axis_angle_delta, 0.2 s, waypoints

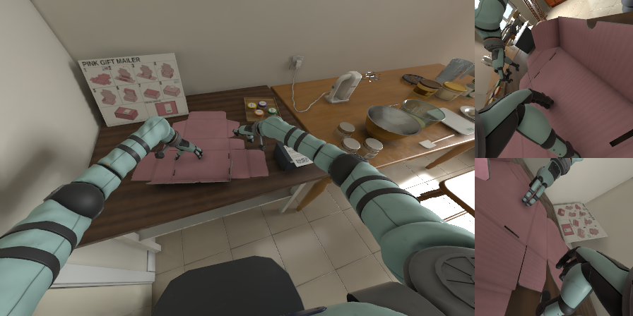R 676 -159 34, 32 2 -95, 56 80 20, 29, tips 13 10 91, 13 68 91, 5 37 63. L 610 100 23, 11 19 -97, -6 98 19, 81, tips 13 11 103, 18 -89 104, 3 -90 105. Base. Head -11 43. Camera 152 -17 581, 60 -14 -79, -19 -98 3

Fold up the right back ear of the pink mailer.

right position: 1.2 -0.2 -1.5; rotation: -0.16 -0.70 -0.70 2.3; gripper: 3.0; thumb: 0.0 0.1 0.0; index: 0.0 0.0 0.0; middle: 0.0 0.0 0.0
left position: -0.3 0.4 -1.4; rotation: 0.92 0.40 -0.01 3.3; thumb: 0.0 0.0 0.0; index: 0.0 0.0 0.0; middle: 0.5 0.0 0.2
base: 0.0 0.0 0.0
head: 0.1 0.0
